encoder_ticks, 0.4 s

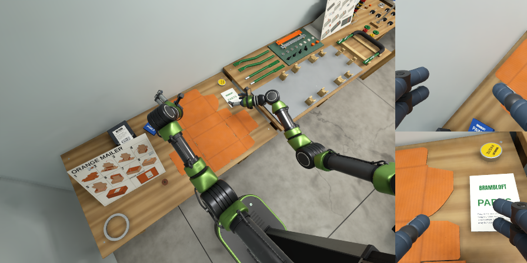R joints 17 25 72 55 -70 54, 760 -321 943, 72 -3 -70, -9 -99 -5, 69, tips 0 -43 145, 12 42 147, -12 42 147. L joints -2 55 56 36 -91 18, 882 80 1171, 81 -33 -49, -58 -53 -61, 69, tips 0 44 145, 12 -43 147, -12 -43 147. Torso joints 677. Base. Camera 446 311 1885, 28 -30 -91, -64 -76 5
2247,2330,2865,2672,1246,2664,69,0,-43,145,12,42,147,-12,42,147,2023,2672,2689,2459,1008,2252,69,0,44,145,12,-43,147,-12,-43,147,677,0,0,2048

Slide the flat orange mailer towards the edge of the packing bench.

2244,2329,2868,2669,1247,2667,69,0,-44,145,12,43,147,-12,43,147,2026,2672,2688,2461,1007,2250,70,0,44,145,12,-44,147,-12,-44,147,677,-14,-41,2087
